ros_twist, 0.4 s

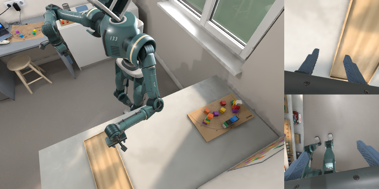R 348 -229 355, 0 0 -100, 0 -100 0, 110. L 459 398 128, 1 0 -100, 95 -32 1, 56. Base. Camera 519 696 1050, -37 -40 -83, -70 72 -3

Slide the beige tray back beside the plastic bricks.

right_twist: {linear: {x: 0.000, y: 0.000, z: 0.000}, angular: {x: 0.00, y: 0.00, z: 0.00}}
right_gripper: {position: 0.110}
left_twist: {linear: {x: -0.002, y: -0.004, z: 0.002}, angular: {x: 0.00, y: 0.00, z: 0.00}}
left_gripper: {position: 0.060}
cmd_vel: {linear: {x: 0.000, y: 0.000}, angular: {z: 0.000}}
